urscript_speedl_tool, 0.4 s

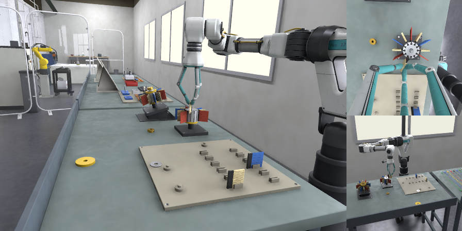R 82 191 963, 0 100 0, 98 0 -20, 0, tips 0 -9 199, 4 3 199, -4 3 199. Base. Camera 1179, 1 25 97, 100 -4 0

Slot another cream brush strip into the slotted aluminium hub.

speedl(in_tool([-0.001, 0.000, 0.082, 0.04, 0.04, -0.01]), a=5)
rq_move(230)
set_thumb([0.000, 0.000, 0.000])
set_index([0.000, 0.000, 0.000])
set_middle([0.000, 0.000, 0.000])
set_base([0.000, 0.000, 0.000])
